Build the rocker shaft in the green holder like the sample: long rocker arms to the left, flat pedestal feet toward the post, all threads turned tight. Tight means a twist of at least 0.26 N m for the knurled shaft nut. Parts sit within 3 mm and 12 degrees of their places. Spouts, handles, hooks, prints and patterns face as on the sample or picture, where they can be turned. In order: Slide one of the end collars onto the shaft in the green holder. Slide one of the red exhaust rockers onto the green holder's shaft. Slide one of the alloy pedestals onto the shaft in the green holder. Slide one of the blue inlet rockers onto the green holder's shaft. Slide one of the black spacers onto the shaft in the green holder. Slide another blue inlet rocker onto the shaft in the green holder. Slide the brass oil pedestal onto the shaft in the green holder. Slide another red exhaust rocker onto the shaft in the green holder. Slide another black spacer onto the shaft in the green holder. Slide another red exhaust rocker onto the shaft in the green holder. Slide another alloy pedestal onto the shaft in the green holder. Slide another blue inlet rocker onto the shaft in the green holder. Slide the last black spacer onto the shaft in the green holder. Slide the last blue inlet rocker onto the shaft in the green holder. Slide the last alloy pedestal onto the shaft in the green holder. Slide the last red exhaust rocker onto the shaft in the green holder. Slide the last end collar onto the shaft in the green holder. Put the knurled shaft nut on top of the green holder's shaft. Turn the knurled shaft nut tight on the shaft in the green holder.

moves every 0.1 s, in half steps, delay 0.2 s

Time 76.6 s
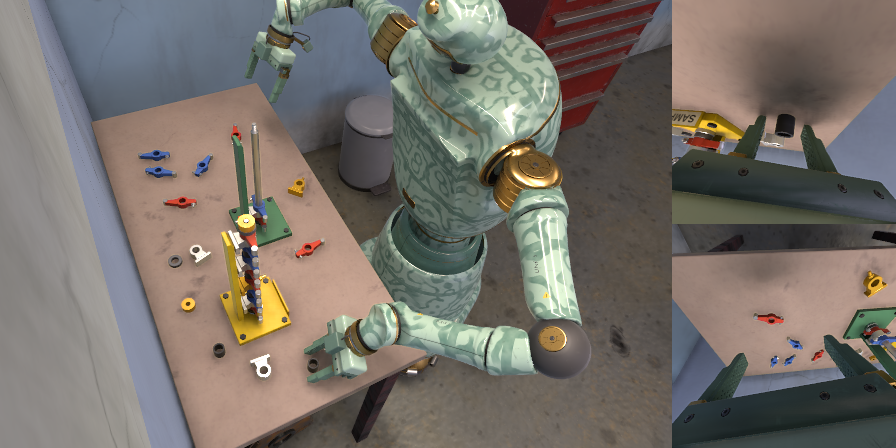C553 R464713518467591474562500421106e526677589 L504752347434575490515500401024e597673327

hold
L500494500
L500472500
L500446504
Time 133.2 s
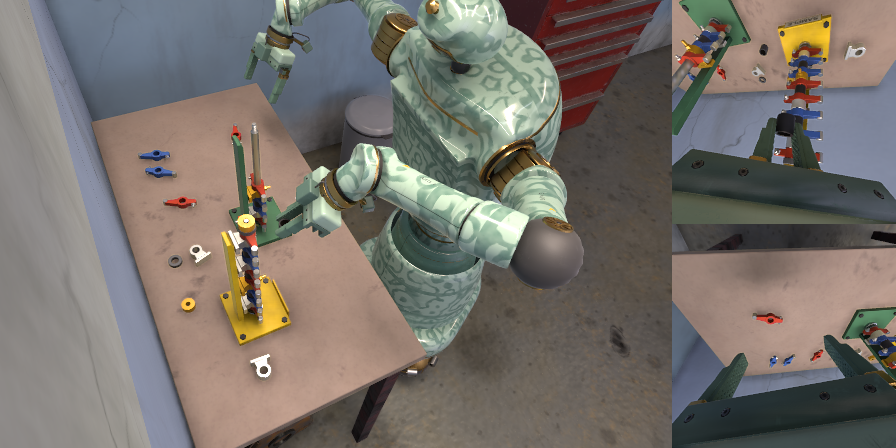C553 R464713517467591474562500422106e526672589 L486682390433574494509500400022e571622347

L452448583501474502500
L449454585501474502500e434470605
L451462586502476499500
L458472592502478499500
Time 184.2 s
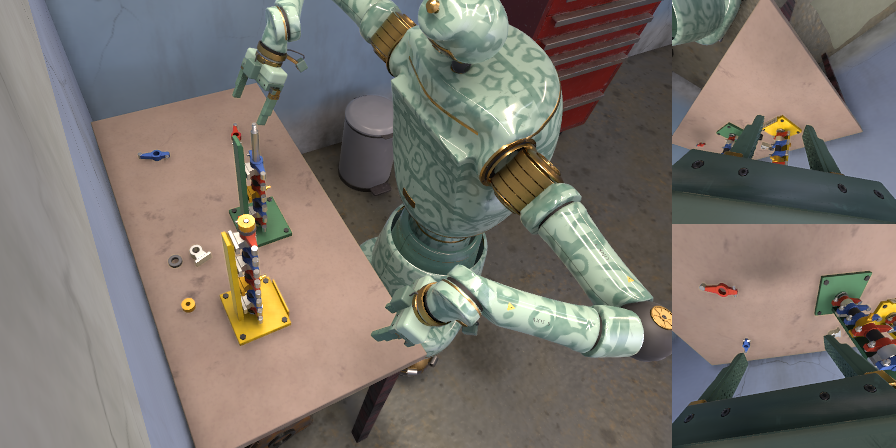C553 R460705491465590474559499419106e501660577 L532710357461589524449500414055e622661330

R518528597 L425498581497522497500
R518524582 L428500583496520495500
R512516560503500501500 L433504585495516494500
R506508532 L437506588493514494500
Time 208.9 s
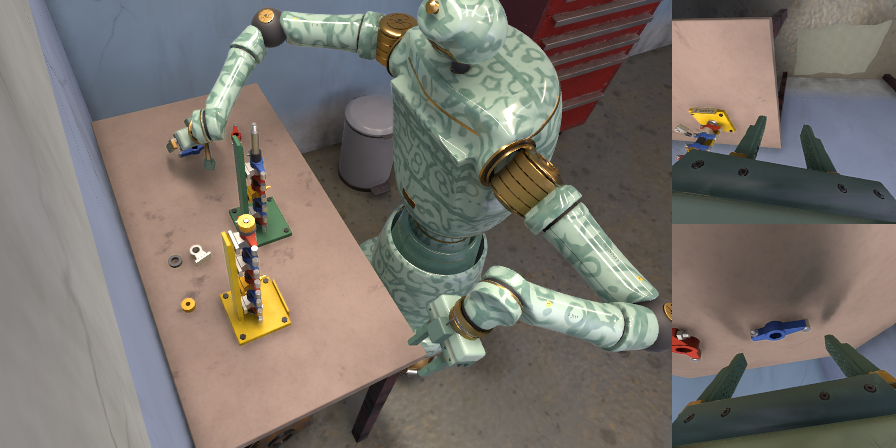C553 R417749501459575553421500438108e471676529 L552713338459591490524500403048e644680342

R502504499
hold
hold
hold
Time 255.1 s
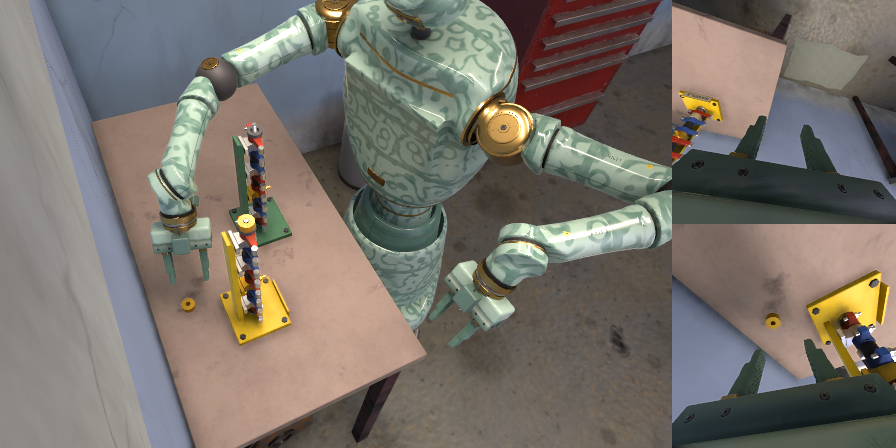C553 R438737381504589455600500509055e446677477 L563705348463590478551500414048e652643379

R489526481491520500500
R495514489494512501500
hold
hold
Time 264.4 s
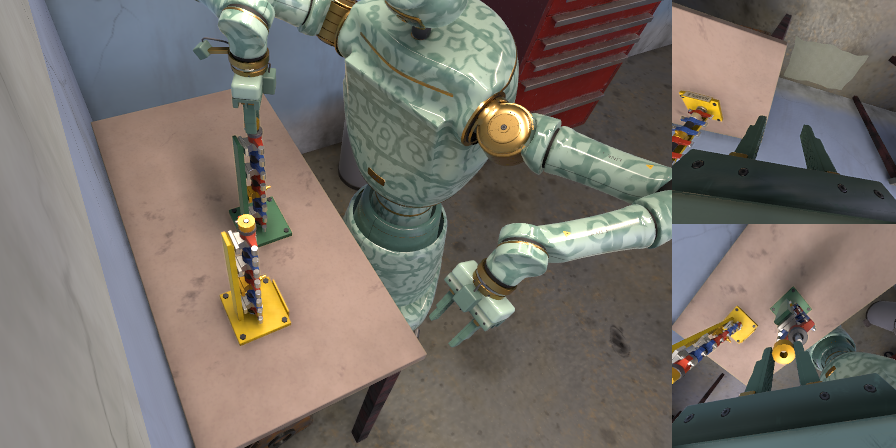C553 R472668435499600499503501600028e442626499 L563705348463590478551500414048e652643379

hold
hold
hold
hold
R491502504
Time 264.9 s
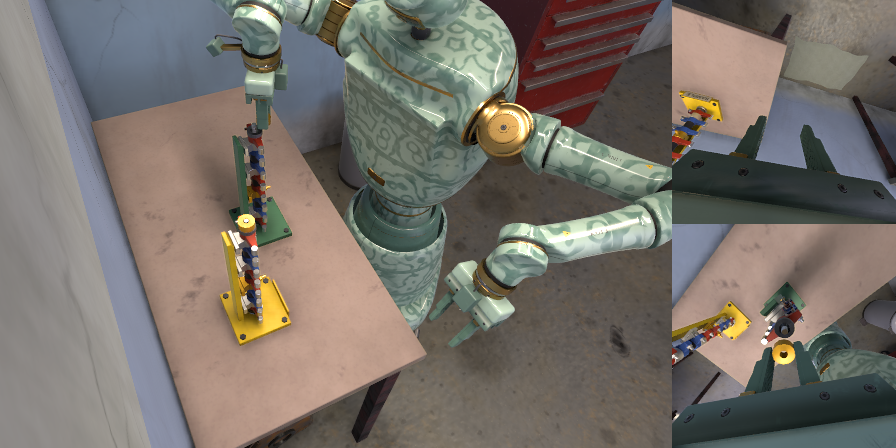C553 R475668437500600500503500600028e442626500 L563705348463590478551500414048e652643379

R479504507
R476506509
R482506508
R491506504
R498508501
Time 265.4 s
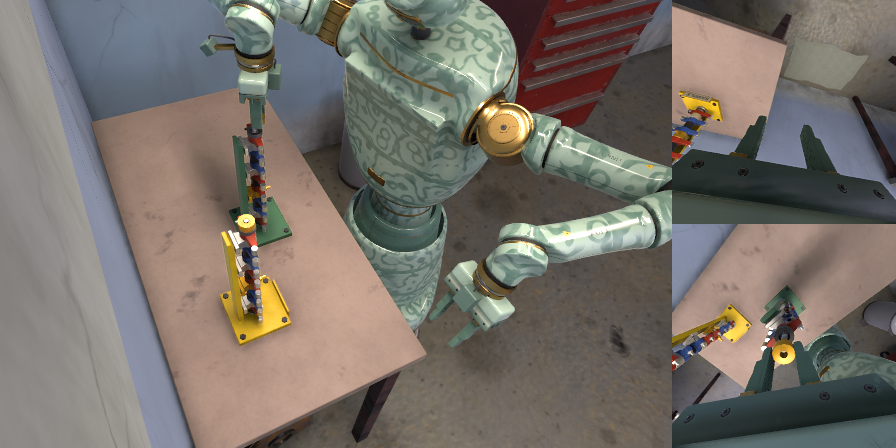C553 R471669438500600500503500600028e440628503 L563705348463590478551500414048e652643379

R500512500
R501514502
R501514502
R500514500
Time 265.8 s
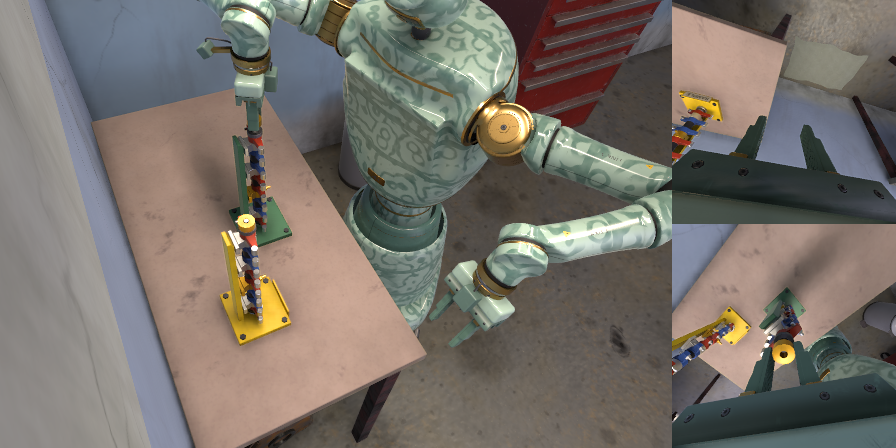C553 R470672439500600500503500600028e439630503 L563705348463590478551500414048e652643379

hold
R503504501
hold
hold
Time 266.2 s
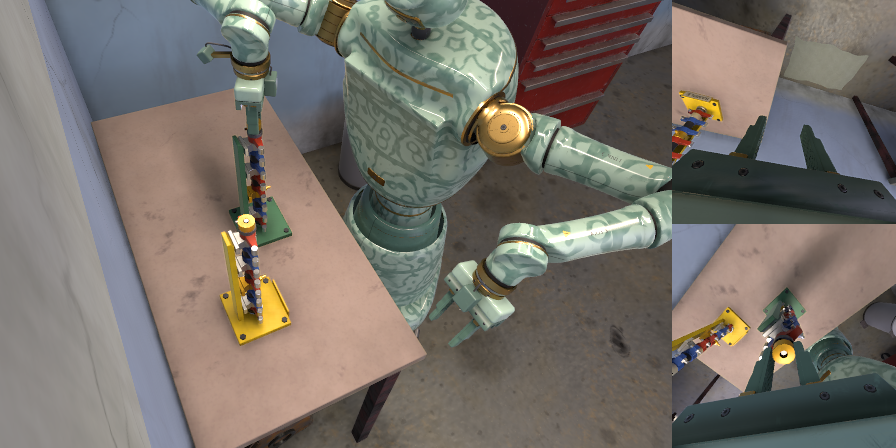C553 R470673439500600500503500600028e439631503 L563705348463590478551500414048e652643379

R503504501500540500500
R502504499500582500500
R503504501499600498500
R503504501499602498500
R503502501499602498500
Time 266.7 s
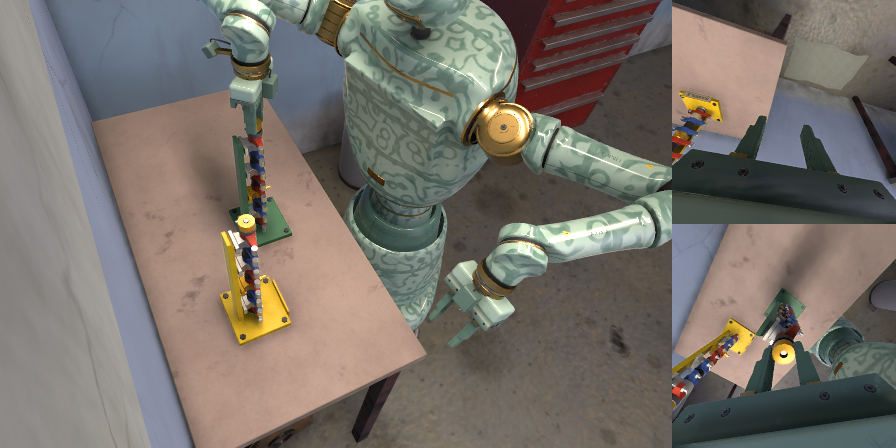C553 R470673439500600500540500592028e441625505 L563705348463590478551500414048e652643379

R503502501499604498500
R503502501499604498500
R503502501501602497500
R504502500501602497500
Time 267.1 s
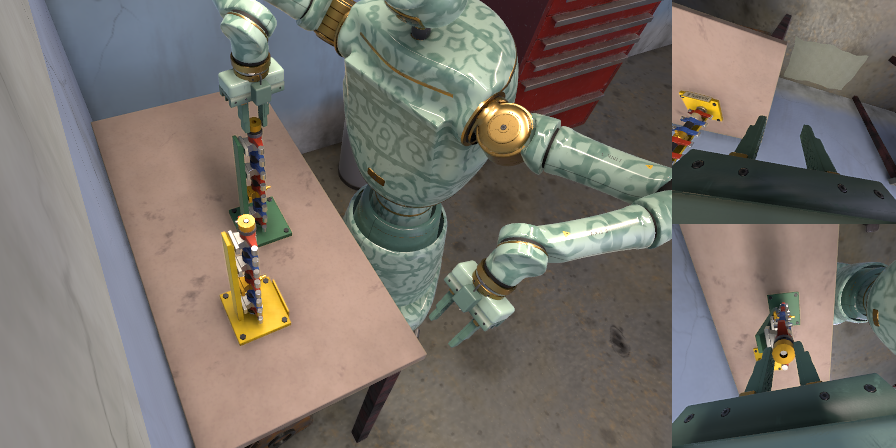C553 R469673439499600500592501539028e445617507 L563705348463590478551500414048e652643379

R504502500499602498500
R505502502499604498500e515478504
R505502502499604498500e503494503
R505502502498602496500e498502501
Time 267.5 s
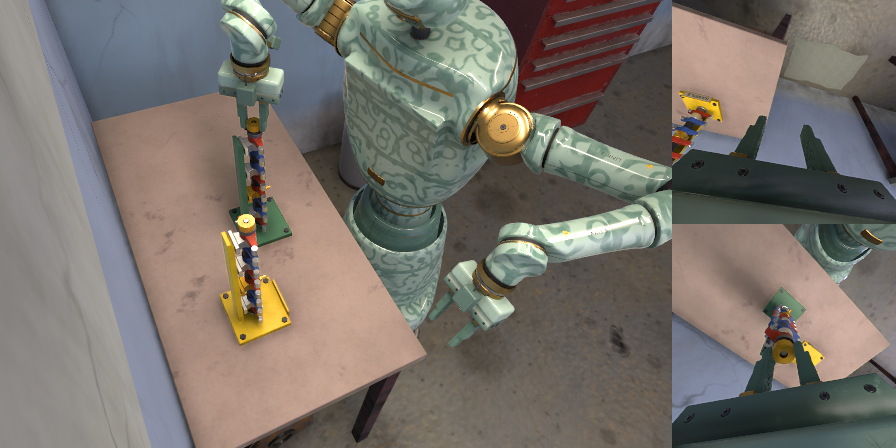C553 R469673439499600500594501465028e450609508 L563705348463590478551500414048e652643379

R507502501498602496500e500502500
R506502499498602496500e498502501
R506502499498602496500e500500500
R506502499497604497500e501498502
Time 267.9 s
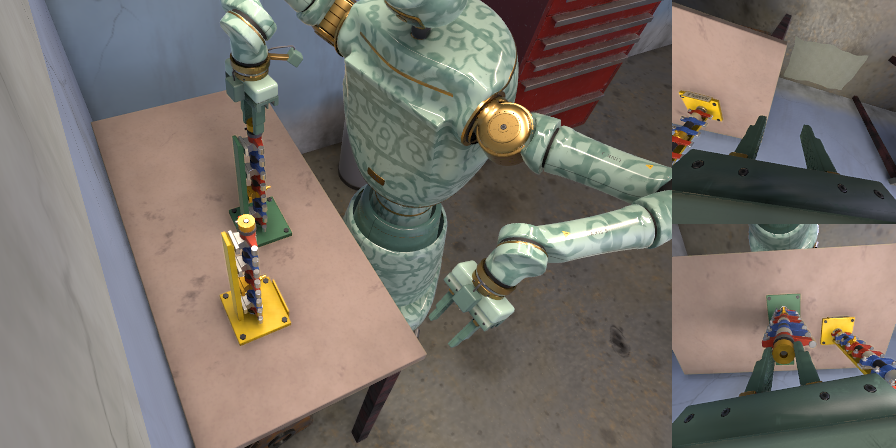C553 R469673439499600501536501407028e451609508 L563705348463590478551500414048e652643379

R508502498497596497500
R508502498497560497500
R508502498497524499500
hold
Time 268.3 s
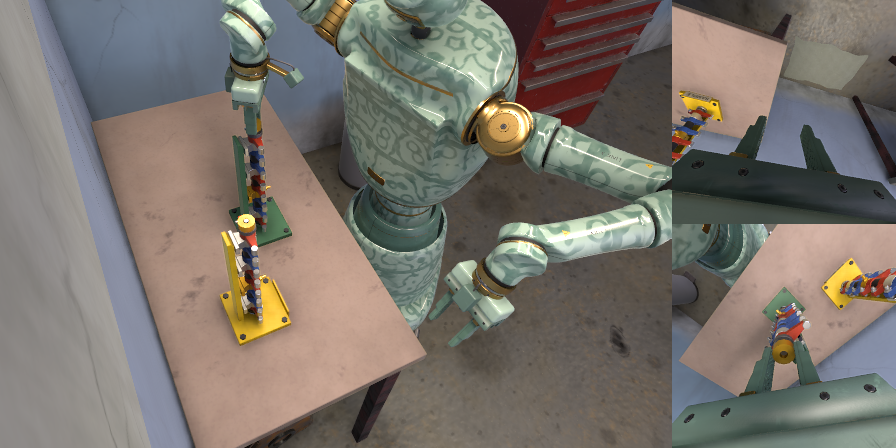C553 R469673439499600501474500403028e453606508 L563705348463590478551500414048e652643379

hold
R507502497499500498511
hold
hold
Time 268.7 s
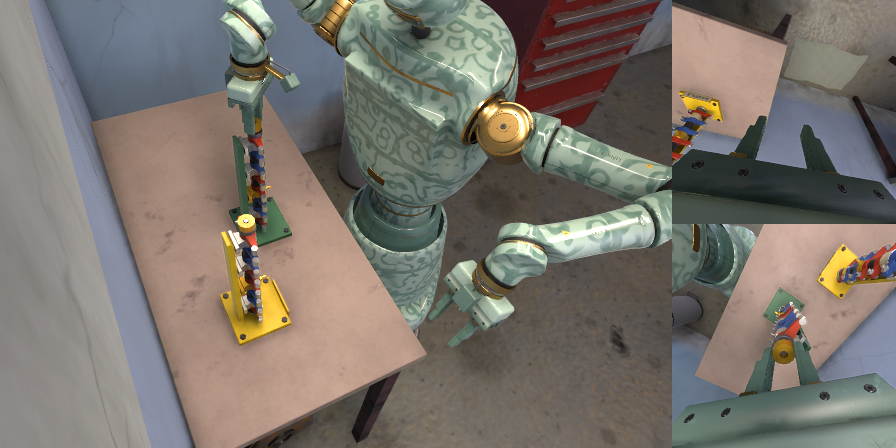C553 R469673439499600501471501404028e453606508 L563705348463590478551500414048e652643379

R502500499497500499500
R499498503497492499500
R501498502500454500500
R501500502500414500500
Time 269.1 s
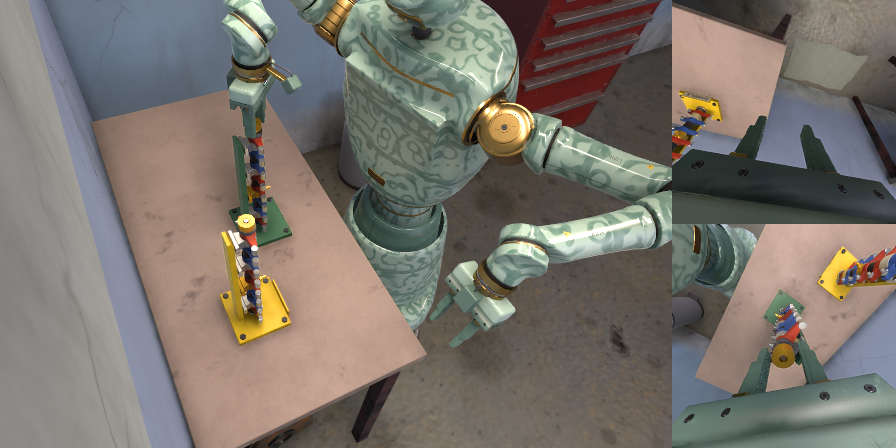C553 R470674439500600500474500404039e453607508 L563705348463590478551500414048e652643379

R500500500500394500500
R498500501498390501500
R501498502498390501500
R501500502501390502500
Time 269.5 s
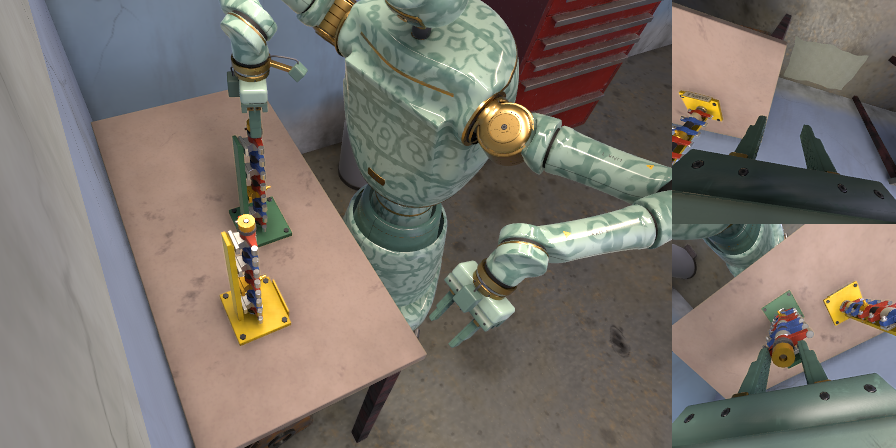C553 R470674439500600500535500406039e446615507 L563705348463590478551500414048e652643379

R500500500501390502500
R500500500501390502500
R499500503500392500500
R501500502500392500500e482546489
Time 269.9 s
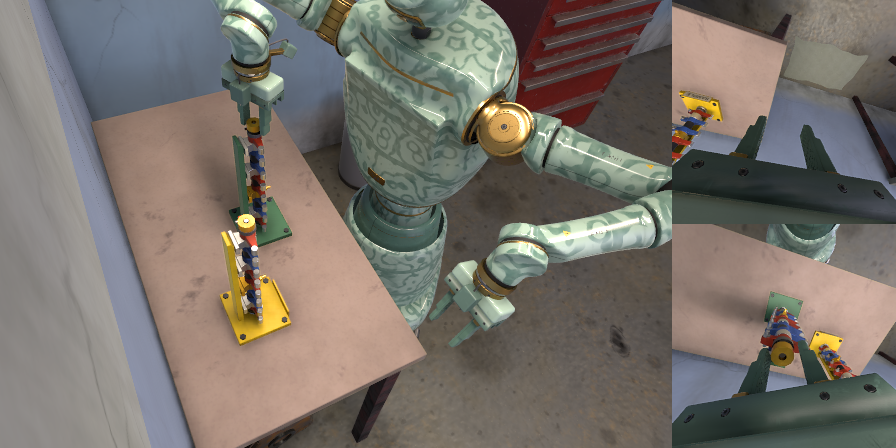C553 R470674439500600500592500462039e442624505 L563705348463590478551500414048e652643379

R500500500498390501500
R500500500499390503500
R501498502501390502500e490542483
R501498502501390502500
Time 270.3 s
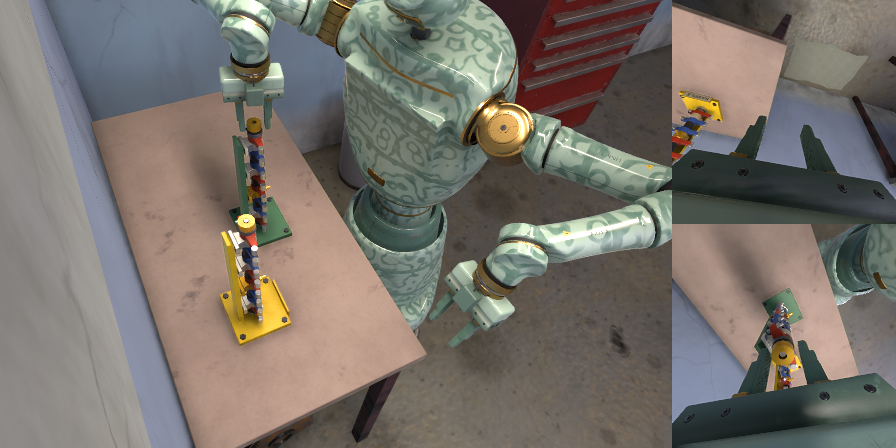C553 R470674439500600499586500551039e438633502 L563705348463590478551500414048e652643379

R500500500501392502500e494530487
R500502500501392502500e497516493
R500500500500390500500e500500500
R501498502498390501500e502492504
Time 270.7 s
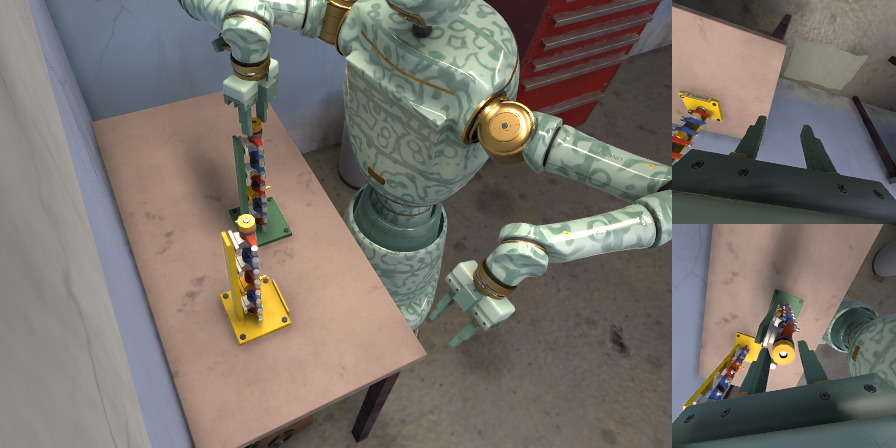C553 R470674439500600500522500598039e437640499 L563706348463590478551500414048e652643379

R501498502498390501500e501496502
R501500502501390502500e499504498
R500500500501390502500e499504498
R503500501498390501500e500500500
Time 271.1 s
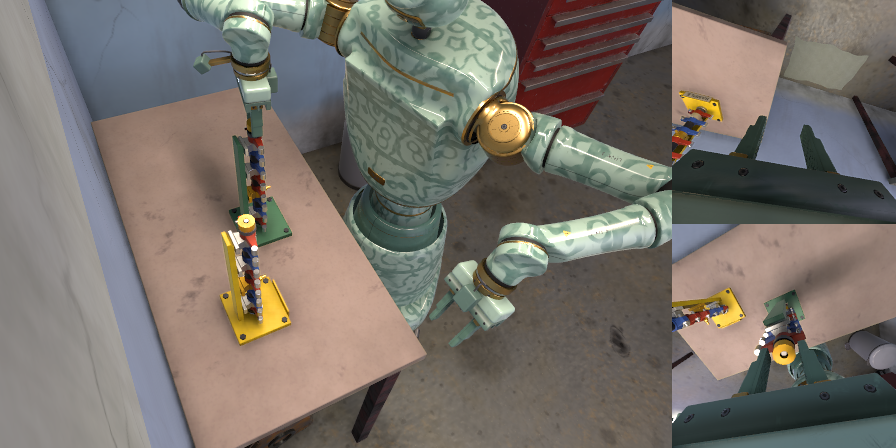C553 R470674439500600500443500582039e437639499 L563705348463590478551500414048e652643379

R501500502498390501500e499502503
R500498500500390500500e500500500
R500498500500390500500e500500500
R501500502499390503500e500500500
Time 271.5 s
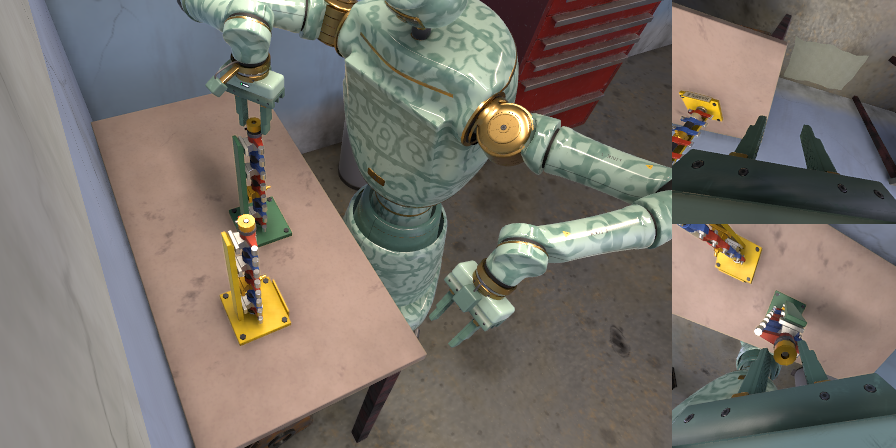C553 R470674439500600500403500524039e437640499 L563705348463590478551500414048e652643379

R501500502499390503500e500500500
R501498502500398500500e499504498
R500498500500436500500
R500500500500476500500
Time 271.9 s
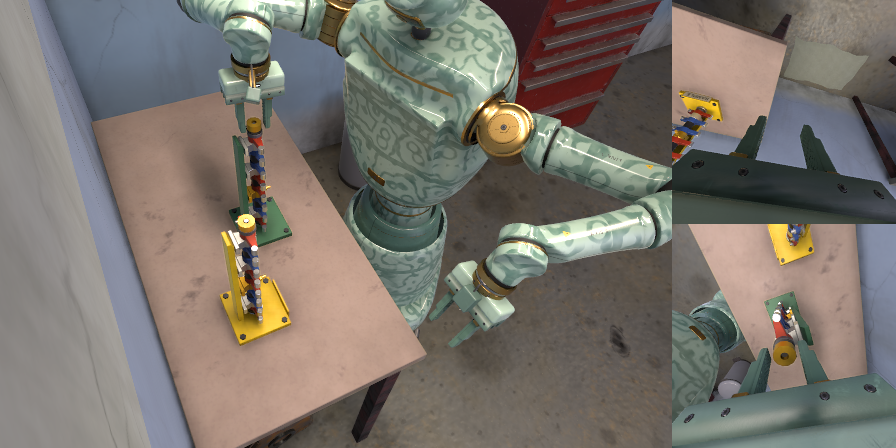C553 R470674439500600500416500446039e437640499 L563705348463590478551500414048e652643379

hold
hold
R501500502500502500461
hold
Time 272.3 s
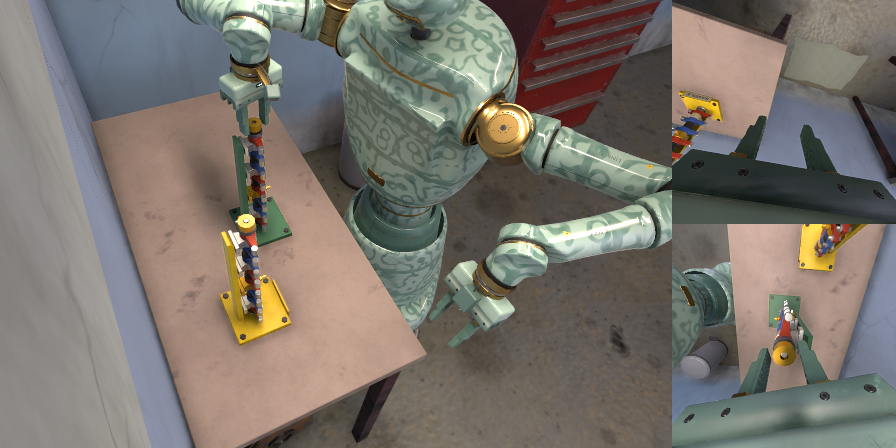C553 R470674439500600500428500431039e437641499 L563705348463590478551500414048e652643379

R500498500
hold
R501498502500506500500
R501498502500544500500
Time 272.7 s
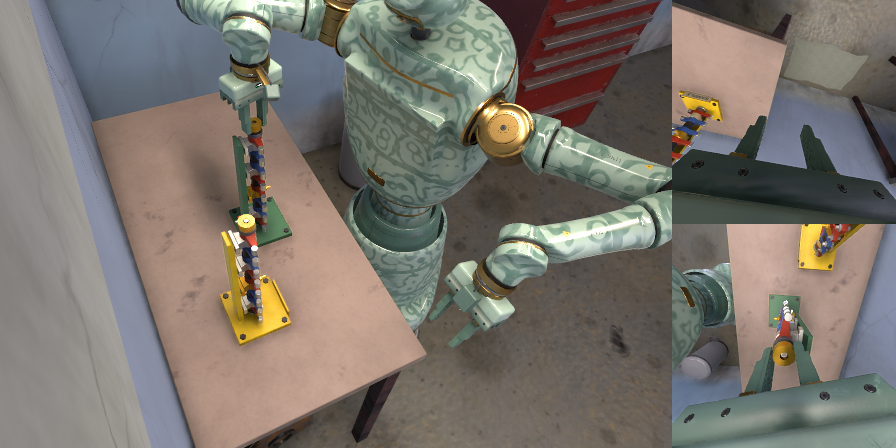C553 R470674439500600500428500431028e437641499 L563705348463590478551500414048e652643379

R503498501500584500500
R503498501500604500500
R503498501499608498500
R503500501499608498500
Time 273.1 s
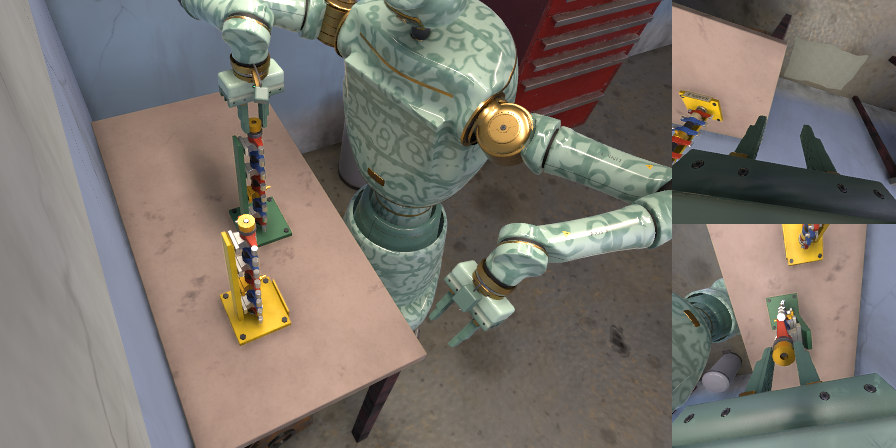C553 R469674439499600500403499476028e438635501 L563705348463590478551500414048e652643379

R503500501499608498500
R503500501501608497500
R503500501501608497500
R504500500499608498500
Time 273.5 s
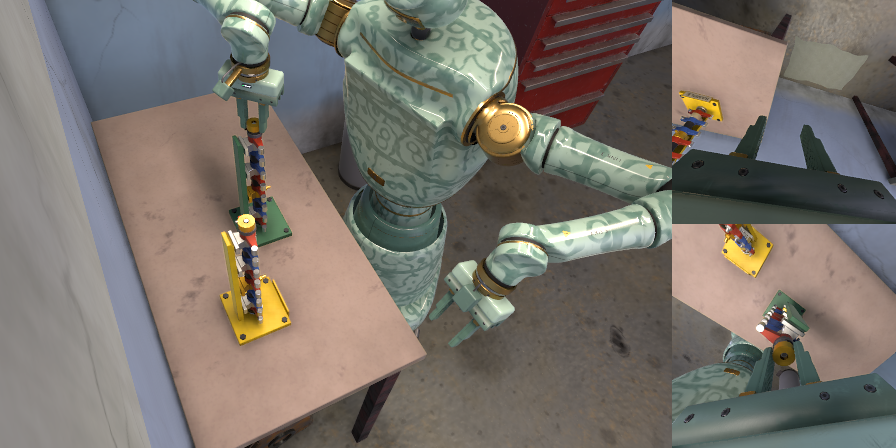C553 R469674439499600500415499553028e441626504 L563705348463590478551500414048e652643379

R504500500499608498500
R504500500498608496500e525456511
R504500500498608496500
R504500500498608496500
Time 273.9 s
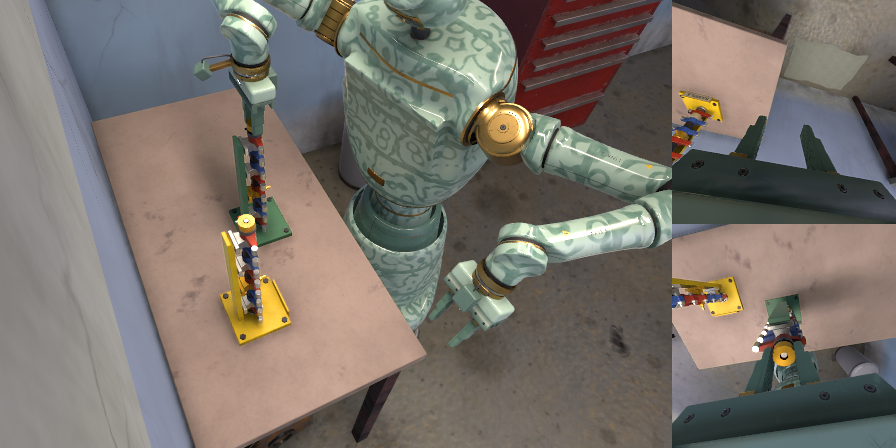C553 R469674439499600501470499595028e445617507 L563705348463590478551500414048e652643379

R504500498499608498500
R504500498499608498500e515478504
R504500498497606499500e503494503
R504500498497606499500e498502501
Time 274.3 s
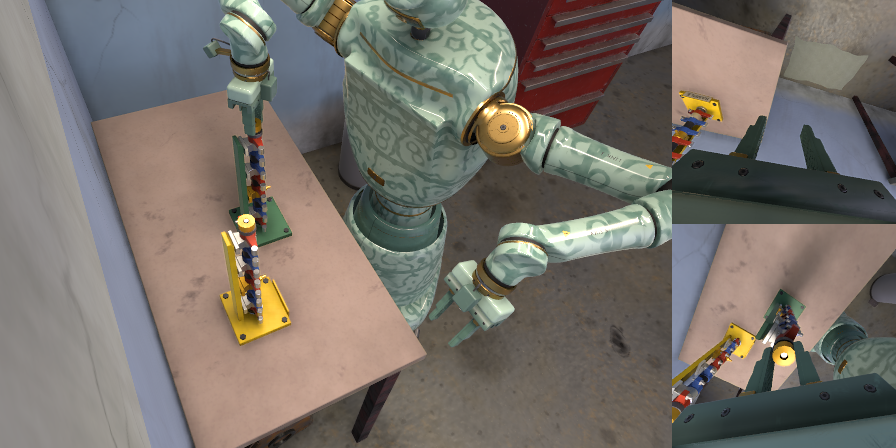C553 R469674439499600501556500583028e450609508 L563705348463590478551500414048e652643379

R504500498497608499500e496504502
R504500498497608499500e498502501
R504500498497608499500e501500502
R503500497497608499500e499500503
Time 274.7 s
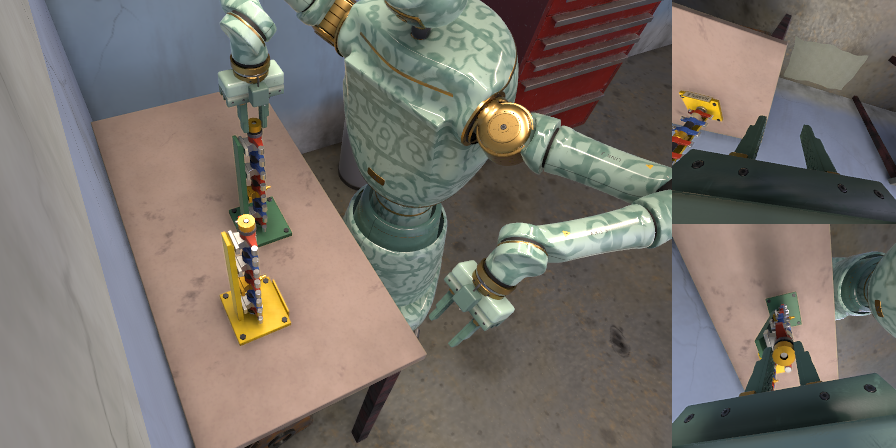C553 R469674439499600501598500517028e450609508 L563705348463590478551500414048e652643379

R503500497497608499500e496504502
R501500497497608499500e496504502
R501500497497608499500e496504502
R501500497497608499500e499500503
